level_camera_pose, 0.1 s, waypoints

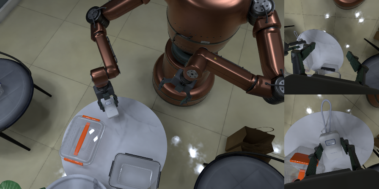R -175 1198 520, 9 98 -18, 92 -1 39, 67. L 160 1014 501, -24 97 1, 83 21 -51, 121. Camera 1293, 1 90 45, 100 -1 0
R456799380509598482592499539067 L540753375476597501583521449121

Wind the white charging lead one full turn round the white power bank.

R464783381514597482589496545055 L545757374460591504572534440117
